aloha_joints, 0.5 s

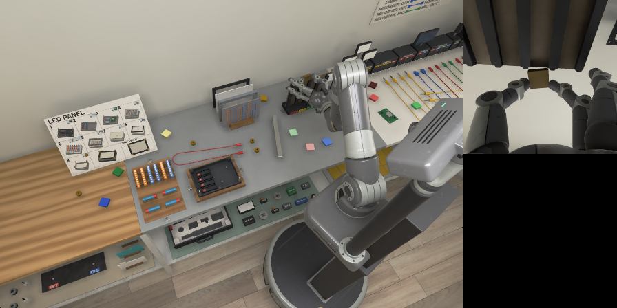R joints 23 46 -18 127 17 -109 -41, 629 -336 226, 96 -28 6, 28 96 -1, 35, tips 0 -32 176, 30 100 174, 0 27 178, -30 100 174. Torso joints 794. Base. Camera -49 676 1334, 43 -33 -84, -62 -79 0
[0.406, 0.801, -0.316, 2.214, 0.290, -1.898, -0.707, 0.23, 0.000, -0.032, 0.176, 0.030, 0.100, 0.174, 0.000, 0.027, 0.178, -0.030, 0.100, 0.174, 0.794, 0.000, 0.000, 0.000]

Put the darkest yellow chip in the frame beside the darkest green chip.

[0.445, 0.806, -0.276, 2.204, 0.271, -1.890, -0.606, 0.14, 0.000, -0.027, 0.175, 0.030, 0.100, 0.173, 0.000, 0.020, 0.176, -0.030, 0.100, 0.174, 0.794, 0.000, 0.000, 0.000]
